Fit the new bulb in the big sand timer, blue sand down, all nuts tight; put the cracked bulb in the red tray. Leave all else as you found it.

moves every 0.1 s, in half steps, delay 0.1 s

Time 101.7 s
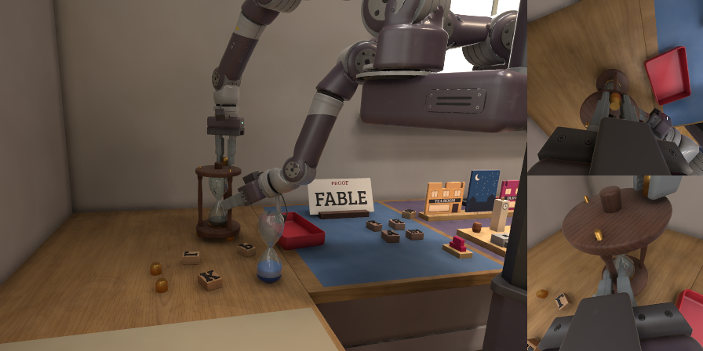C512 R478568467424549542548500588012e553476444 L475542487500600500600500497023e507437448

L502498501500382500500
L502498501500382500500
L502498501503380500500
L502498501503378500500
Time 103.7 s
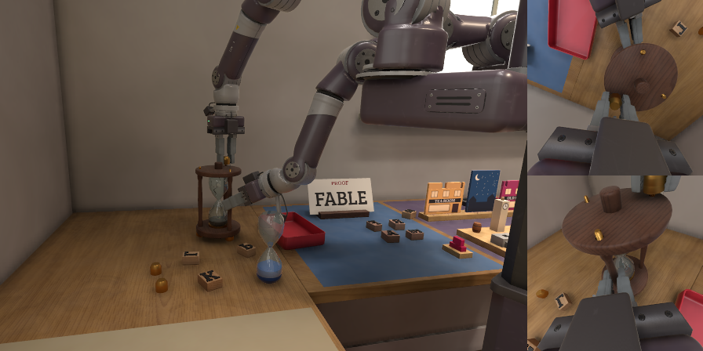C512 R478568467424549542548500588012e553476444 L475541488500600501413500450023e507436447

hold
L503488500
L504476498
L502456494500506500500
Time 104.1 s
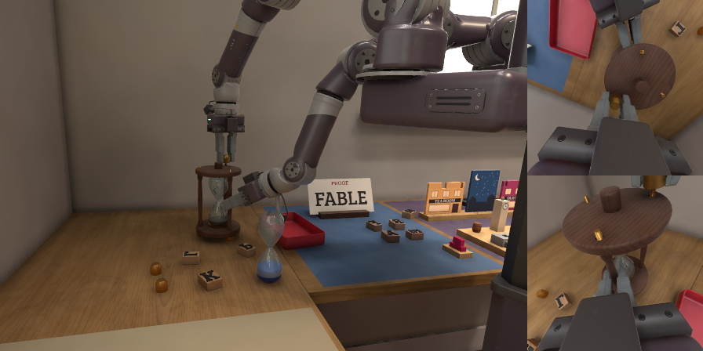C512 R478568467424549542548500588012e553476444 L475539488500600501413500450023e508435447

L499444484500514500500
L499454459499536502500
L496474432497562500500
L494488408497584500500
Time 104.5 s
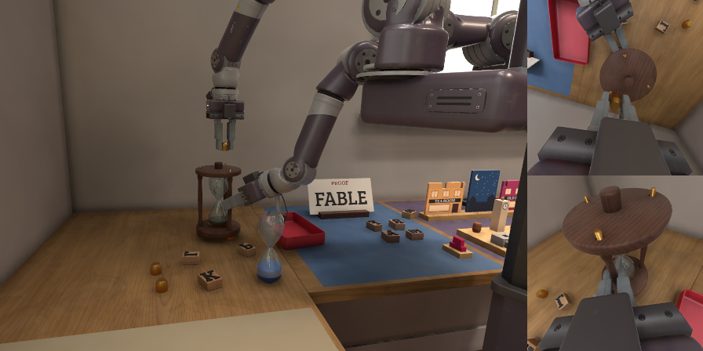C512 R478568467424549542548500588012e553476444 L474530479499600501403500475023e508425441

L491498393500598500500
L491510386500606500500
L491522386497606500500
L493536387496604502500
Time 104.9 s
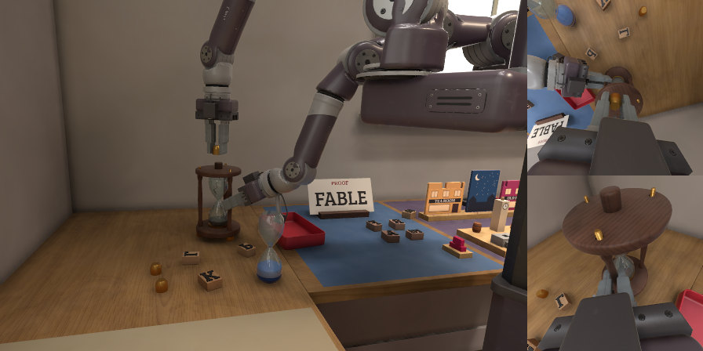C512 R478568467424549541548500588012e553476444 L471532456500600501413499549023e504419429

L492550388498602503500
L494562392499598502500
L493570397497594500500
L494576402499590502500
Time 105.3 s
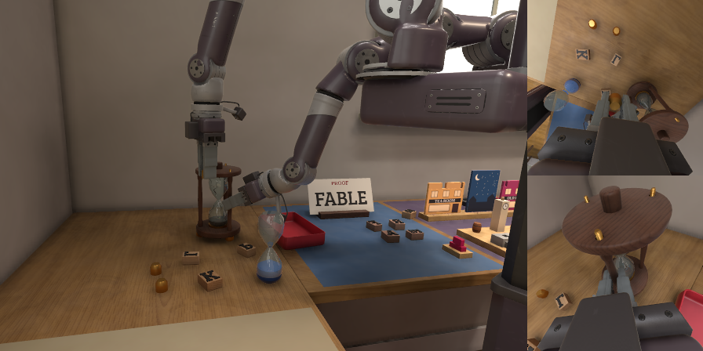C512 R478568467424549541547500588012e553476444 L469545433500600501467499595023e496425418

L494580405499588502500
L494582408498584503500
L496584409498582503500
Re498504499 L494586408499584502500e456576439
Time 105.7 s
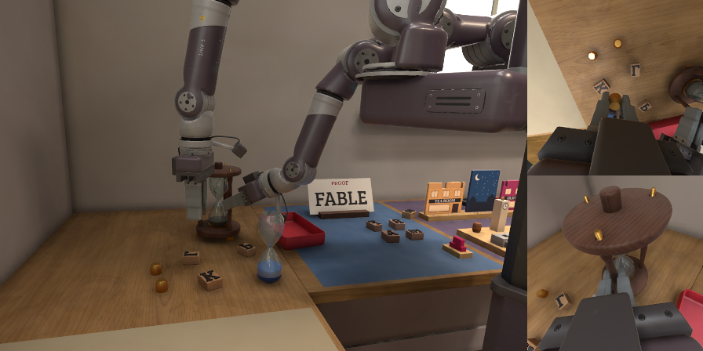C512 R478568467424550541547500588012e553476444 L466563414500600501530499595023e487439407

L494584408499584502500
L494580415498578503500
L496574422498572503500
L497560435499558502500
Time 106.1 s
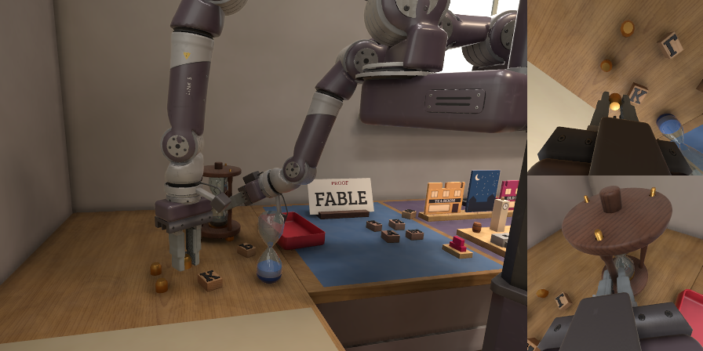C512 R478568467424550541547500588012e553476444 L464581395500600501578499563023e481455394

L499548449499546502500
L500538467499530502500
L500528483499516502500
L502520491499508502500
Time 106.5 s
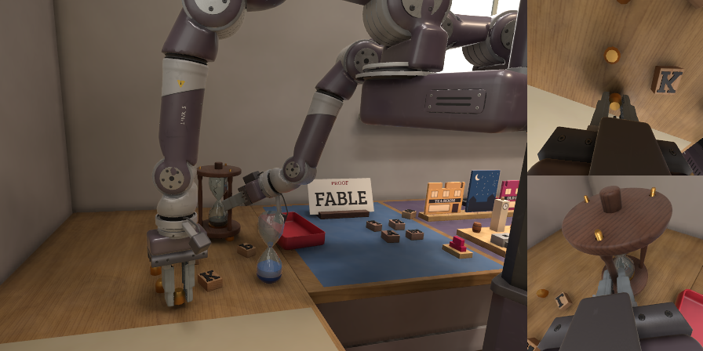C512 R478568467424550541547500588012e553476444 L464590388500600500591500542023e481464388

L502514497
L503508500
L500504500
hold
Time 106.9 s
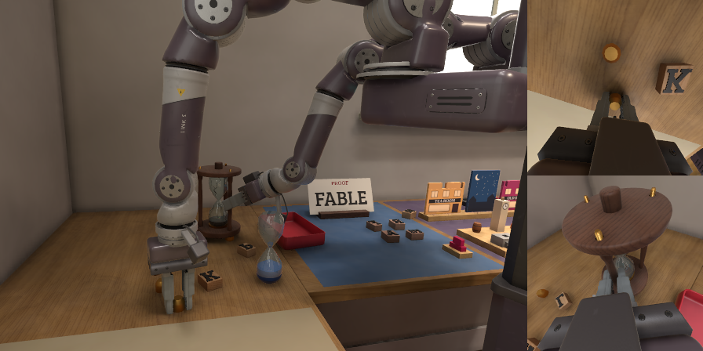C512 R478568467424550541547500588012e553476444 L464591387500600500591500541023e481466387

hold
L500506500500500500519
hold
L502502501
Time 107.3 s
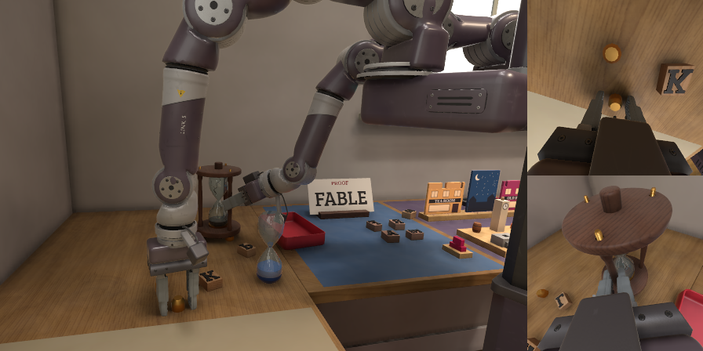C512 R478568467424550541547500588012e553476444 L464592387500600500591500541042e481467387

hold
L502496501
L503486502
L503466502
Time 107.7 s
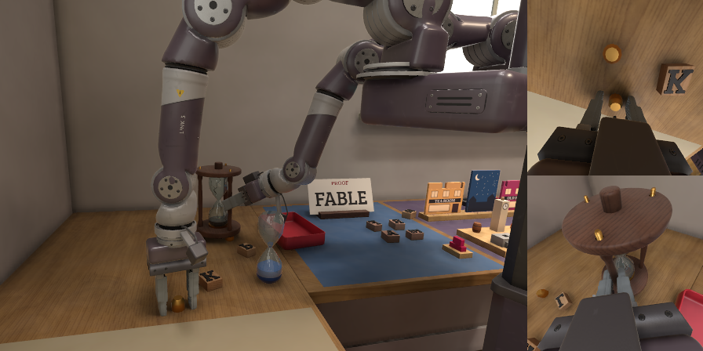C512 R478568467424550541547500588012e553476444 L464591387500600500591500541042e481466387

L502444507
L503430522500504500503
L505424546500510500500
L505420569501514498500
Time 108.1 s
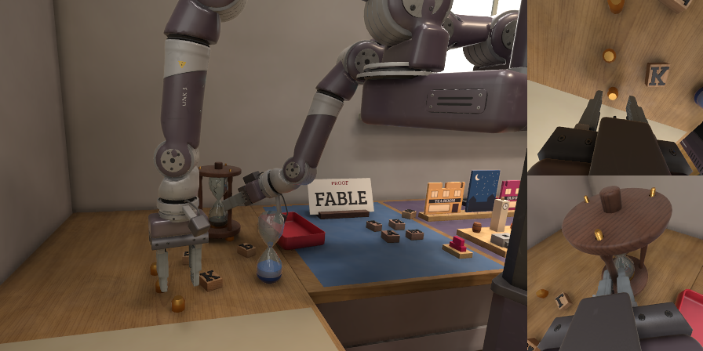C512 R478568467424549541548500588012e553476444 L464577392499600500593501538045e482452391

L506418588501516498500
L509418594501518498500
L509416597500520500500
L508416599500520500500
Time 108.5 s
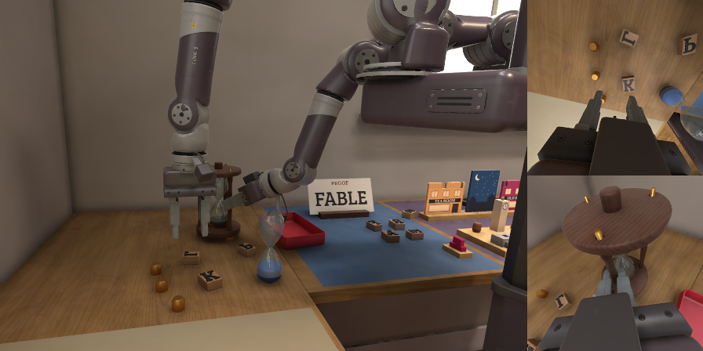C512 R478568467424549542548500588012e553476444 L466560411499600500597501526045e487436406

L507418603501520498500
L509426607501520498500
L509432610501520498500
L510440616501520498500
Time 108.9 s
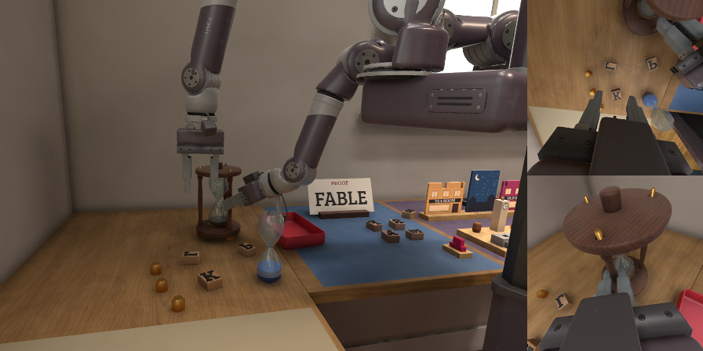C512 R478568467424549542548500588012e553476444 L468544434499600500599501511045e497424419

L509450620501520498500
L510462623501520498500
L511474621501520498500
L511482608501518498500
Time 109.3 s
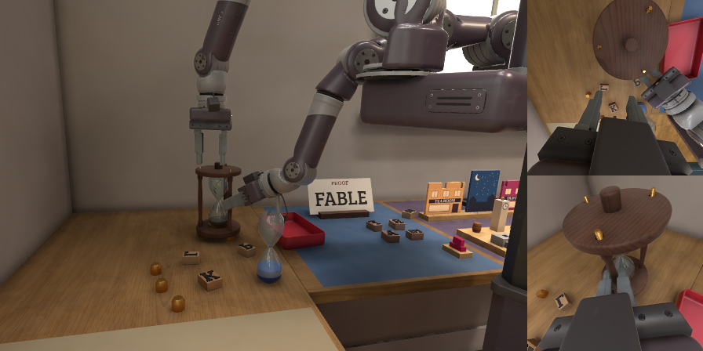C512 R478568467424549542548500588012e553476444 L470535459499600500600501496045e503422432

L510490593503514500500
L508496569503510500500
L506498542
L504500521500504500500
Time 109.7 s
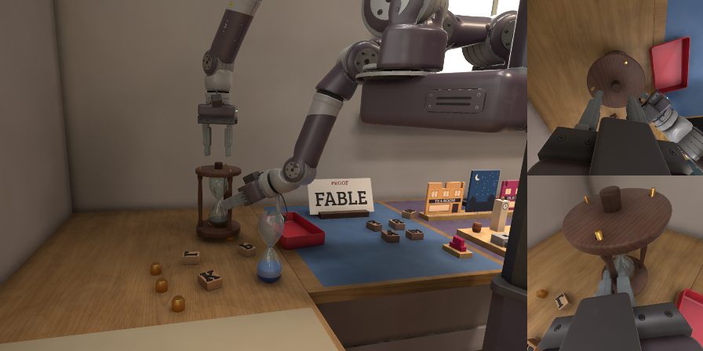C512 R478568467424549542548500588012e553476444 L472534474500600500599500489045e505426439

L503498510
L504498505
hold
hold
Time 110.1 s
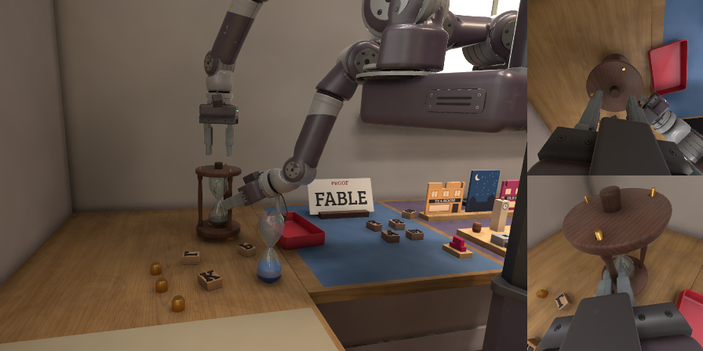C512 R478568467424549542548500588012e553476444 L472534476500600500599500488045e506427440

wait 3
L501508498
L501518498
L501528498
L500532500
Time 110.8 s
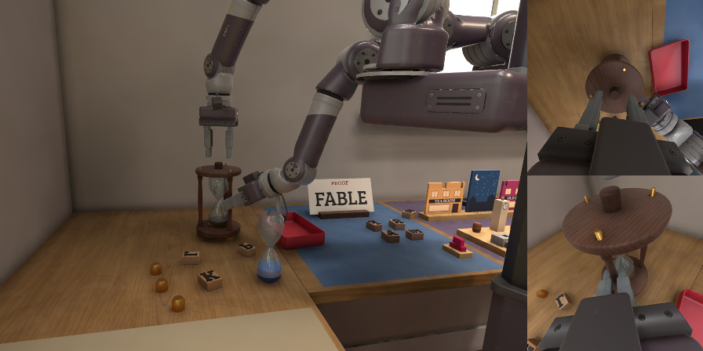C512 R478568467424549542548500588012e553476444 L471537475500600500599500488045e505430441

L503528500
L503518500
L503510500
hold
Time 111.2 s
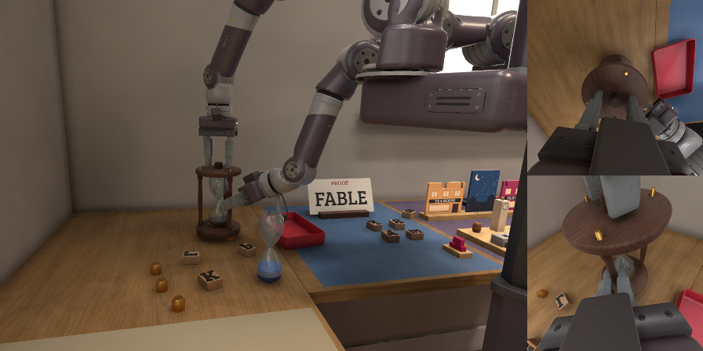C512 R478568467424549541548500588012e553476444 L471543475500600500599500488045e504433442

hold
L502498501500500500460
L502498501500500500460
L503498500500500500460
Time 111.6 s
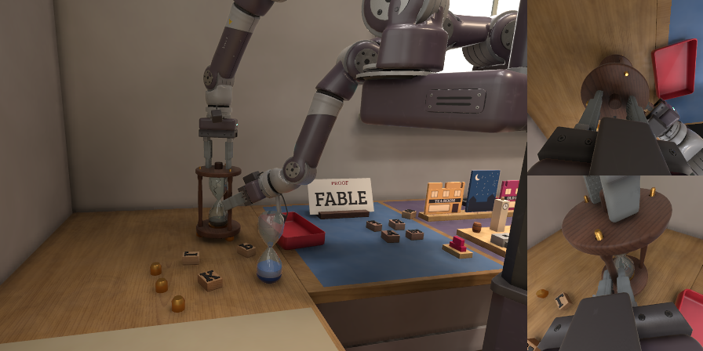C512 R478568467424549541548500588012e553476444 L471543475500600500599500488027e504434442

L503498500502500501490
L503498500502500501490
L501500498500500500490
hold
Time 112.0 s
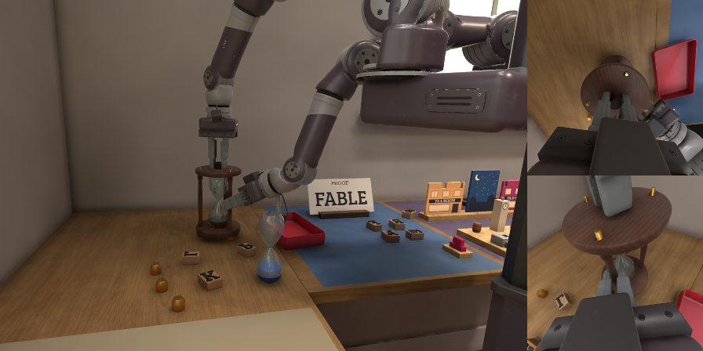C512 R478568467424549541548500588012e553476444 L471543475500600500599500488021e503433442

hold
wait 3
L503488500
L503474500
L502452497500498500500
